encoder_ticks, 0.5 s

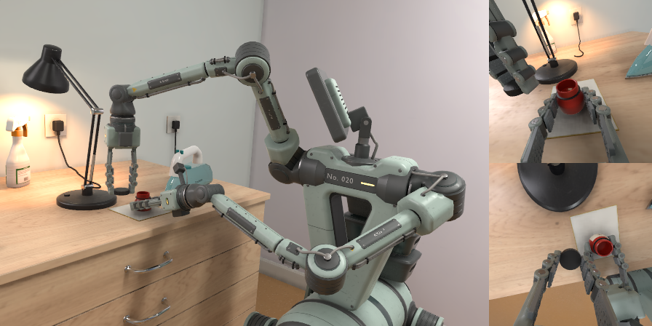R joints 143 -3 123 93 34 71 -127, 456 -498 889, 0 0 -100, -90 44 0, 40. L joints 62 -22 -75 78 -129 37 7, 382 -492 828, 5 -94 -33, -100 -5 0, 47. Torso joints 200. Camera 1156 416 1197, -79 -58 -19, -60 80 8
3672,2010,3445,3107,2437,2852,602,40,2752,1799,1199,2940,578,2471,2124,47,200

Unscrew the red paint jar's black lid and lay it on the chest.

3549,2039,3486,3018,2512,2815,730,31,2742,1801,1191,2936,576,2461,2118,38,200
